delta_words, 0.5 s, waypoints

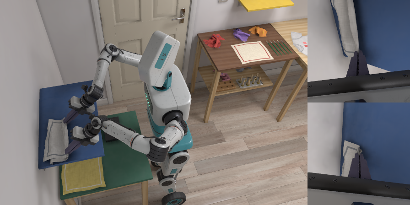R -454 1212 898, -68 71 -16, 69 70 17, 2. L -408 1212 714, -68 71 -17, 69 70 17, 2. Base. Camera 2419, 1 76 65, 100 -1 0

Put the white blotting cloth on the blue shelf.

R right 58 up 5 away 16 open 1 L right 58 up 5 away 15 open 1 B500500500
